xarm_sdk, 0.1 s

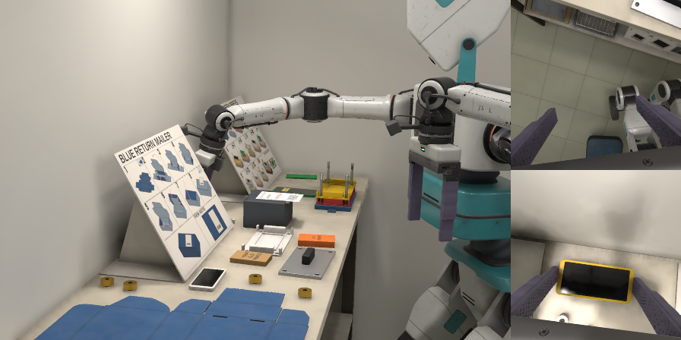R 675 -348 24, 27 -13 -96, -43 -90 0, 119. L 291 300 148, 0 0 -100, 0 -100 0, 128. Base. Camera 923 1548 561, -21 -95 -22, -98 21 1
right.set_servo_cartesian([674.7, -347.8, 24.5, 180.0, -17.2, -25.4])
right.set_gripper_position(792)
left.set_servo_cartesian([290.5, 300.1, 147.8, 180.0, 0.0, 0.1])
left.set_gripper_position(850)
base.move(0.0, 0.0, 0.0)

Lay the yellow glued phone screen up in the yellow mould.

right.set_servo_cartesian([651.2, -338.5, 61.5, 180.1, -17.3, -25.4])
right.set_gripper_position(740)
left.set_servo_cartesian([290.0, 300.3, 148.1, 179.9, 0.0, 0.1])
